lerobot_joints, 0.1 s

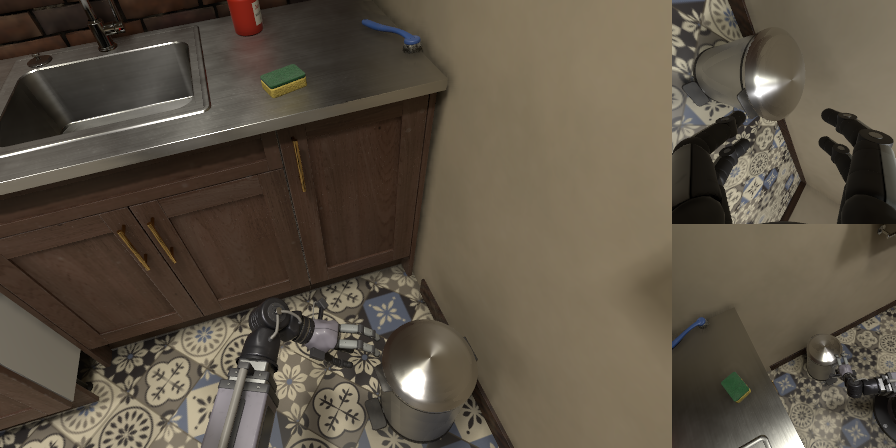R joints -66 4 4 -51 -88 88, 426 378 503, 73 -28 -63, 58 -23 78, 85, tips 18 -51 147, 18 50 147, -18 50 147, -18 -51 147. Torso joints 328. Camera 324 18 1410, 13 64 -76, 96 -29 -7
{"j1.pos": -66.2, "j2.pos": 4.3, "j3.pos": 4.3, "j4.pos": -51.1, "j5.pos": -87.9, "j6.pos": 88.3, "grip.pos": 67, "thumb_x.pos": 18.4, "thumb_y.pos": -50.5, "thumb_z.pos": 146.8, "index_x.pos": 18.4, "index_y.pos": 50.2, "index_z.pos": 147.0, "middle_x.pos": -18.4, "middle_y.pos": 50.2, "middle_z.pos": 147.0, "ring_x.pos": -18.4, "ring_y.pos": -50.6, "ring_z.pos": 146.6, "t1.pos": 327.7}

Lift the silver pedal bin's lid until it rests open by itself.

{"j1.pos": -66.2, "j2.pos": 4.3, "j3.pos": 4.3, "j4.pos": -51.2, "j5.pos": -87.9, "j6.pos": 88.4, "grip.pos": 67, "thumb_x.pos": 18.4, "thumb_y.pos": -50.8, "thumb_z.pos": 147.3, "index_x.pos": 18.4, "index_y.pos": 50.6, "index_z.pos": 147.0, "middle_x.pos": -18.4, "middle_y.pos": 50.6, "middle_z.pos": 147.0, "ring_x.pos": -18.4, "ring_y.pos": -51.3, "ring_z.pos": 147.0, "t1.pos": 299.8}
